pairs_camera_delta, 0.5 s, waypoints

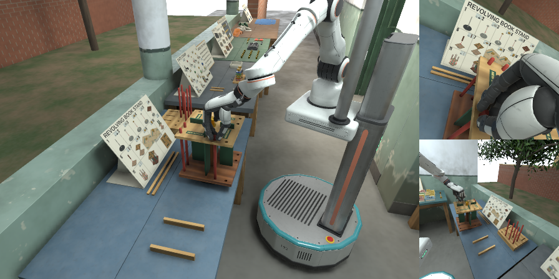R 26 -16 994, -4 84 54, -83 -33 45, 0, tips 22 56 176, 34 81 178, 9 74 177, -14 61 80, -30 59 72. Base. Camera 816, -1 -84 -55

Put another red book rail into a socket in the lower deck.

position x=+0 y=+0 z=+0 rotation rx=-0.4 ry=+0.2 rz=-0.3 grip=+12 thumb thumb_x=-1 thumb_y=-10 thumb_z=+1 index index_x=+0 index_y=+5 index_z=+0 middle middle_x=+0 middle_y=+1 middle_z=+1 ring ring_x=+0 ring_y=+0 ring_z=+0 little little_x=+1 little_y=+0 little_z=+0 | base forward=+0 left=+0 turn_left=+0.0
